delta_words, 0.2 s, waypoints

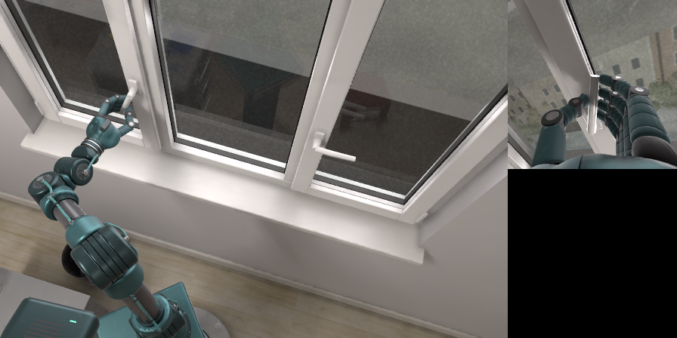R -308 1138 769, 38 14 91, -85 -34 41, 10, tips 0 -13 143, 35 18 147, 12 16 147, -12 14 147, -35 12 147. Camera 2418, 6 89 46, 100 -6 0

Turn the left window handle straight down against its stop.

R right 15 down 5 near 1 tipnear 3 cw 1 tipright 10 close 10t500518491i500485495m500489497r500491497l500491497
